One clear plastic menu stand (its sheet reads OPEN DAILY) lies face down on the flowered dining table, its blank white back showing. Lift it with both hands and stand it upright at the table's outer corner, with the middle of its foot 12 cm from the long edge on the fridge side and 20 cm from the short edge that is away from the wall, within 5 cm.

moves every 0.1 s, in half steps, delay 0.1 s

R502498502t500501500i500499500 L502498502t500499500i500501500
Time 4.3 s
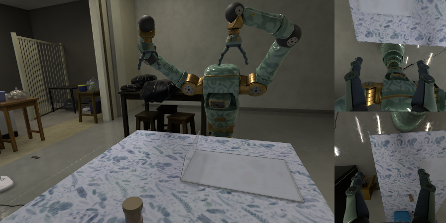C513 R480501461500600500594500466083t500451596i500549597e477488517 L562500437500600500406500534083t500550596i500451597e620476452

R507504493t500509500i500488500 L505506493494506499500t500490500i500512500
R513514480498500498500t500512500 L509516481485516496500t500488500
R523526463496500499500t500511500i500490500 L515530462475528491500t500489500i500511500
R533536443494500499500t500508499i500490499 L521544447462542489500t500492499i500510499
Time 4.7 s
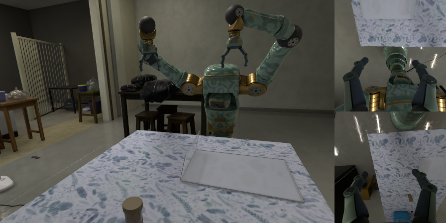C513 R482503458501600499594499466067t500460597i500538597e478488516 L563502434502600492409505542067t500540597i500461597e621476452

R539542432492500497500t500507500i500489500 L528554442456550486500t500494500i500509500
R541544430492502497500i500489500 L535558443453552484500t500495500i500504500
R539544430492502497500t500505500e517500449 L535558449453552484500t500495500i500504500
R539542430492500497500t500506500i500495500 L538556452454552486500t500500501i500509499
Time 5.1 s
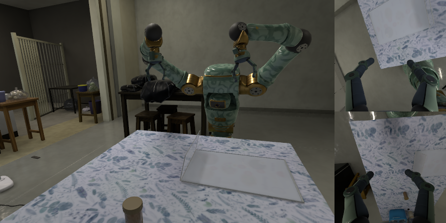C513 R490513443503600494594496465048t500468597i500527597e479489507 L569514420504591459431532565052t500532597i500469597e628481448

R539542430493500495500t500507500i500496500 L540558456454550486500t500488499i500527494e562554483
R539544430493500495500t500499500 L541558462454550486500t500499500i500500501
R539544430492500497500t500508499i500482496 L542558466454552486500t500497499i500501500
R539542432492500497500t500504500i500499500 L542556470453552484500t500504500i500487502
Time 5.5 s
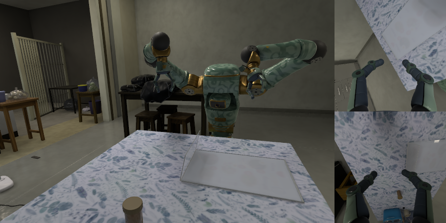C513 R498523427506599489593491466039t500473597i500523597e483490495 L577527411491573432463561570033t500526597i500482596e642492446

R537544432492502497500t500514497i500485495 L543556476453552484500
R535546433492502497500t500501500i500507501 L544554480454552486500
R535548433492500497500t500498500e538526440 L542552484454552486500
R535550435492500497500e542528440 L543552486452550486500
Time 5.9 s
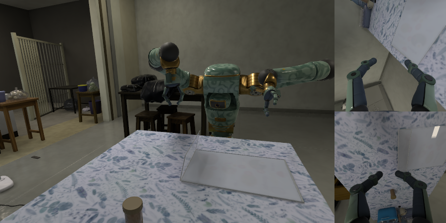C513 R506533412508598483593487466022t500482596i500515595e489494483 L586539405468549419496585552045t500529597i500473597e659510450

R536550437492500497500 L543550490452550486500
R534554437491500495500 L542548496451552484500
R529552444491500495500 L538542499456548486500e531546564
R524546454494500497500 L533534504462540489500e516522542
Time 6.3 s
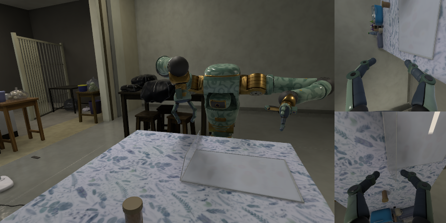C513 R514544397511597477593482467033t500478596i500521597e498502471 L594550403441525423519597517045t500529597i500472597e673530467

R518536467496502499500 L523526507470532490500e508514527
R511528478496502499500 L515520506479524491500
R507516489 L507510505487516494500
R503506495 L503502506494508497500
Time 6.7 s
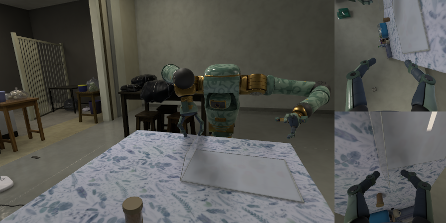C513 R518552390512596474592480466033t500478596i500522597e504509464 L599556404427515433527596493045t500529597i500472597e675535475

R500502500 L501498504
L500496502498502500500
L498496502
hold
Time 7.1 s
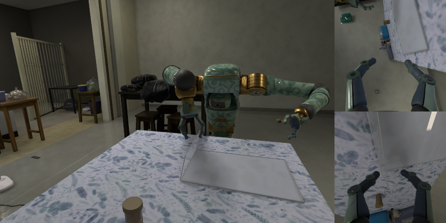C513 R518553389512596474592480466033t500478596i500522597e505510464 L599556404425515435527596490045t500529597i500472597e675537476

hold
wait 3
R499496508
hold
hold
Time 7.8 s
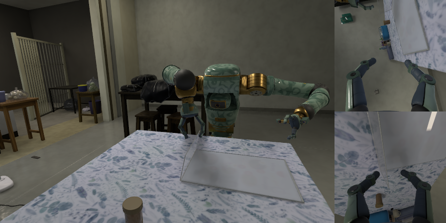C513 R518552389512596474592480467033t500478596i500522597e505510464 L599556404425515435527596490045t500529597i500472597e675538476

hold
R496512501t500504500i500495500
R494528499500498498500
R491542495t500504500i500495500
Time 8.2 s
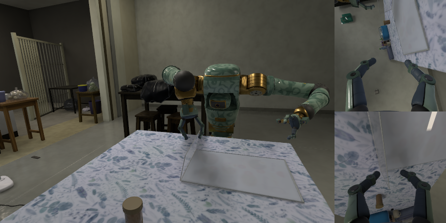C513 R518554389512596474592479467030t500479596i500520597e505510464 L599556404425515435527596490045t500529597i500472597e675538476

R487548496t500504500i500495500
R488546498t500504500i500495500
R488540498t500504500i500495500
R490530499t500504500i500495500
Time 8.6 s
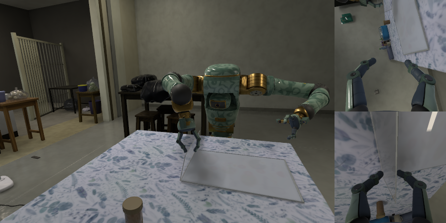C513 R515564387513596474592479467019t500484596i500514597e505517462 L599556404425515435527596490045t500529597i500472597e675538476

R494520501t500504500i500495500
Rt500504500i500495500
R499502504t500504500i500495500
Rt500504500i500495500
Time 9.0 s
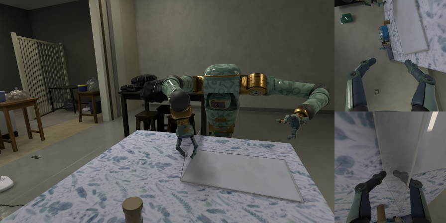C513 R514568387513596474592479467009t500489596i500509597e505520461 L599556404425515435527596490045t500529597i500472597e675538476

R499500506498500498500t500504500i500495500
R501500504495500493500t500504500i500495500
R499500504494500485500t500504500i500499499
R495500507493500477500t500506497i500491495e481506509
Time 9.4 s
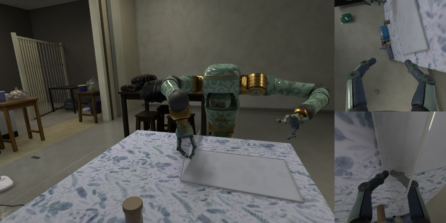C513 R514569387516595472591475468001t500493597i500505597e504521462 L599556404425515435527596490045t500529597i500472597e675538476

R491500507490500473500t500517489i500475482
R487500508490500469500t500526479i500466467
R485500508490500469500t500529476i500467466
R487502508488500471500i500468468
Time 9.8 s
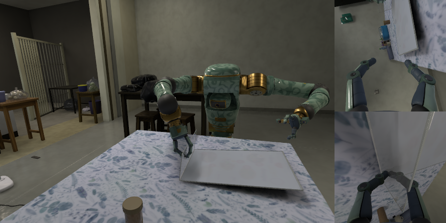C513 R512568387534588466584455470000t500493595i500502595e498522465 L599556404425515435527596490045t500529597i500472597e675538476

R489500508491500475500t500527478
R493500507493500481500
R497500506494500487500
R499500504
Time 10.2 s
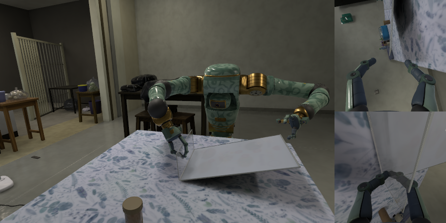C513 R510568388546580461577442472000t500494595i500502595e493526468 L599556404425515435527596490045t500529597i500472597e675538476

hold
R501500504499500496500
hold
hold
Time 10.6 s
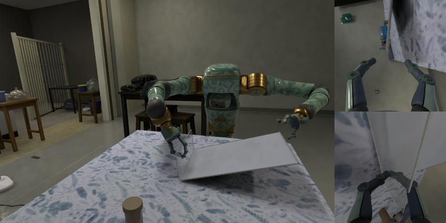C513 R510568388548579461575440472000t500494595i500502595e492527468 L599556404425515435527596490045t500529597i500472597e675538476

L494496501500498498500t500495500i500505500
L488494500
L481494496500498498500t500495500i500505500
L477494493498496498500t500495500i500505500
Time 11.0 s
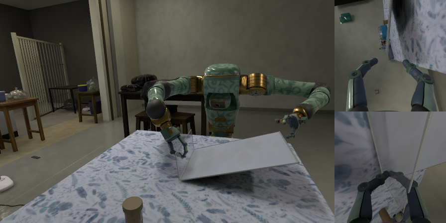C513 R510568388548579461575440472000t500494595i500502595e492527468 L597556403426515434528595490038t500525597i500476597e675536474

L475496491497496496500t500495500i500505500
L474496487t500495500i500505500
L468500476t500494500i500506500e470456440
Re504506497 L459504467t500494500i500506500e460462429
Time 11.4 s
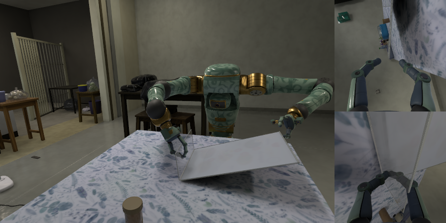C513 R510568388548579461575440472000t500494595i500502595e492527468 L592556400428516433530595490027t500519597i500481597e672530466

L457506467t500494500i500506500e457476437
Re504506499 L464506473t500494500i500506500e465492450
L477502481t500494500i500506500e476500469
L487500492t500494500i500506500e485498482
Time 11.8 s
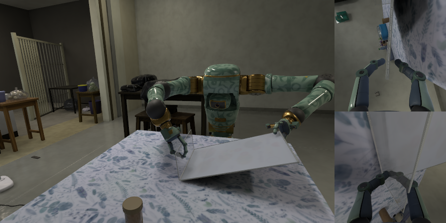C513 R510568388548579461575440472000t500494595i500502595e492527468 L584557393428516433530595490013t500512597i500488597e665525454

Lt500494500i500506500e493498491
Lt500494500i500506500
Lt500495500i500506500
Lt500494497i500510495
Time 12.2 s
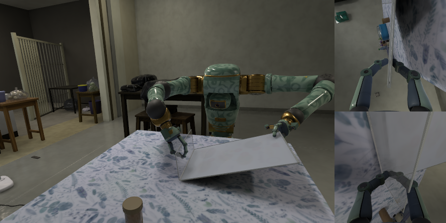C513 R510569388548579461575440472000t500494595i500502595e492527468 L583557392428516433530595490002t500505597i500493598e663525452

Lt500483488i500526481
L498494502t500475478i500535464
R499500504497498494500 L494482503497496494500t500473476i500535461
R495500507497498492500 L487464506492492487500i500535462e493482493
R489502508497500492500 L475444511487490480500e486470490
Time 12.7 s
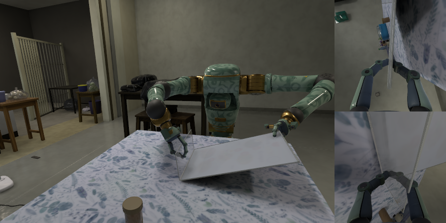C513 R510569388549578461575440473000t500494595i500502595e492527468 L583556392429516432532594490000t500503596i500495596e663524451

R489502508 L468432515484488474500e477456483
R487502508500500500500 L462430515482486470500e468450476
R487502508501500504500 L458432518482484470500e460452471
R489500508501500508500 L454432518480484472500e453454468
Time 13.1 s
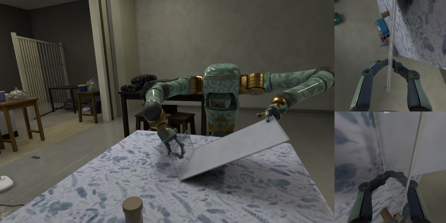C513 R508569389551576460574438474000t500496594i500502595e491529469 L576543394438520424549585483000t500503595i500495596e659516449

R489502510504500512500 L452438521480486472500e447460467
R491502509504500516500 L450442521478486475500e437460466
R491500507504500516500 L450442519477486477500
R489486508504502514500 L450436517475486479500
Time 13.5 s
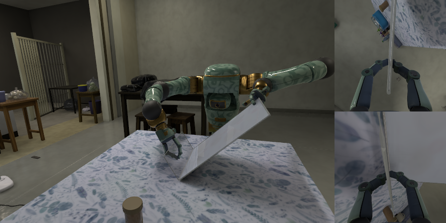C513 R505570390544581462578444472000t500495594i500502595e491527469 L566530397451519415567571478000t500503595i500495596e648507442

R485470512503506508500t500525478i500468469 L450426515475490481500
R475454522500512498500 L447418511484502484500
R462448531497518490500 L442416506490516485500t500475479i500536461e461452513
R451456541494524487500e450476551 L434430503492526487500e465460513
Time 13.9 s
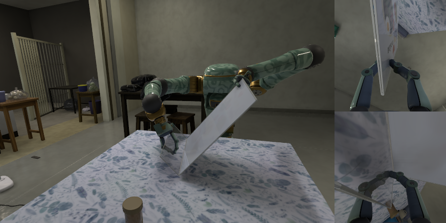C513 R502565392539584462580449468000t500495595i500502595e488522472 L555515400458512410578556471000t500502595i500495597e634495440

R444472546492530487500e448480562 L428446502492530489500
R442484550492534489500 L425462500492534489500
R443492552493536491500 L425472500493536491500
R445498552495536491500 L428480502493536493500
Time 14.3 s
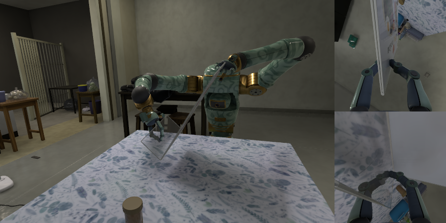C513 R490558401537578450566440455000t500495595i500502595e476518486 L539504400441513420575546452000t500502595i500495597e626488442

R446500552495536493500 L428486504493536493500
R447506554493536495500t500526477i500469470 L428492506493536495500
R449508553493536495500e480498563 L426496508493536495500
R451512553493536495500e484500557 L426502508493536495500
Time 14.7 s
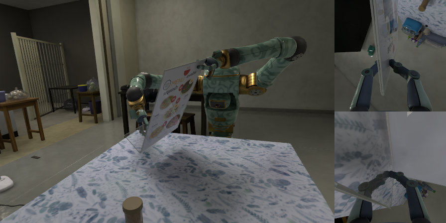C513 R478559411526573437548434443000t500495595i500502595e468518502 L522501401423513438562540432000t500502595i500495597e617489440

R452518551494536497500e487506554 L429506510494538497500
R452524551495536497500e487520554 L429514512494538499500
R456532548495534497500e488530548 L431524511494536499500t500476480i500536460
R465538541496530499500e493524535 L443530510494530499500
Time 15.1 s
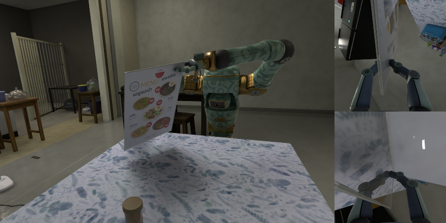C513 R466563422511569429529429436000t500495595i500502595e465519515 L505503404409514460542534416000t500502595i500495597e605492438

R476540532496522501500 L459534508496522499500
R486534518498512500500 L480532505498512500500
R495526509500506500500 L494526503498506500500
R501518504 L502518500
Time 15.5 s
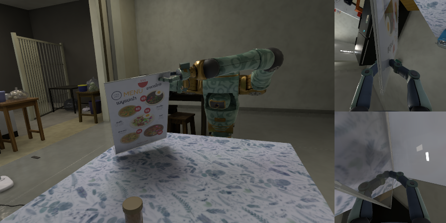C513 R460571429500567426518427434000t500495595i500502595e464524522 L494510406404514476527531409000t500502595i500495597e596499435

R503514504e501510494 L502512500
R502508502e499508496 L502506500
hold
hold
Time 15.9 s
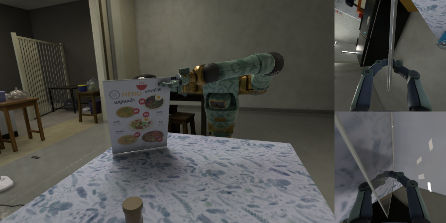C513 R460574429499567425517427434000t500495595i500502595e464525522 L494514406404514477526531409000t500503595i500495596e596502434

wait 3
L504498501
L505498503
hold
Rt500526476i500468471
hold
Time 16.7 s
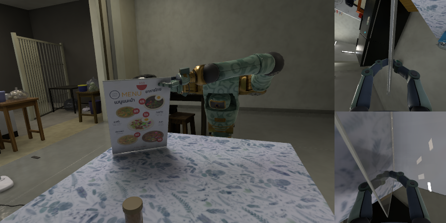C513 R460574429499567425517427434000t500495595i500502595e464525522 L494514406404514477526531409000t500503595i500495596e596502434

hold
R502498502500500500500
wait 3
R502498502500500500500
hold
hold
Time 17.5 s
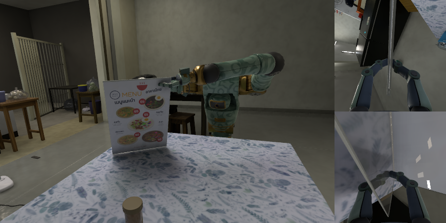C513 R459574429499566425516426435000t500495595i500502595e464526522 L494514406404514477526531409000t500503595i500495596e596502434

hold
Rt500521484i500475482 L503496504
Rt500506496i500492496 L501496506498498500500
R504500501502500502500t500498500i500502500 L501494508496498501500
R505500503t500496500i500504500 L501494508496500501500
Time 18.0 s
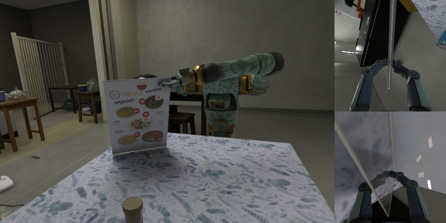C513 R459574429499566425516426435000t500494595i500502595e464526522 L494513407404514476527530409000t500503595i500495596e596502434

R500492514502498502500t500495500i500507501 L501494510496500501500
R496482527t500492501i500510501 L500494516494500499500
R492468544t500495501i500510501 L494490531487500496500
R487458556t500497501i500506501 L488486548481500495500
